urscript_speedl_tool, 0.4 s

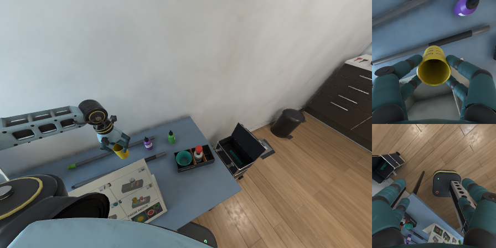R 500 306 -63, 0 100 0, -25 0 -97, 88, tips 19 -52 131, 19 52 131, -19 52 131, -19 -52 131. L -309 501 304, -1 100 0, 100 1 9, 35, tips 19 26 130, 19 -25 130, -19 -25 130, -19 25 130. Base. Head 18 48. Camera 1500, 0 74 67, 100 0 0

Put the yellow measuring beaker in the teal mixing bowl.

speedl(in_tool([0.000, -0.001, 0.000, 0.00, 0.00, 0.00]), a=5) # right
rq_move(53) # right
set_thumb([0.000, 0.000, 0.000]) # right
set_index([0.000, 0.000, 0.000]) # right
set_middle([0.000, 0.000, 0.000]) # right
set_ring([0.000, 0.000, 0.000]) # right
speedl(in_tool([-0.008, 0.232, -0.014, 0.00, -0.01, -0.14]), a=5) # left
rq_move(209) # left
set_thumb([0.000, 0.000, 0.000]) # left
set_index([0.000, 0.000, 0.000]) # left
set_middle([0.000, 0.000, 0.000]) # left
set_ring([0.000, 0.000, 0.000]) # left
set_base([0.000, 0.000, 0.000])
set_head([0.00, 0.00])
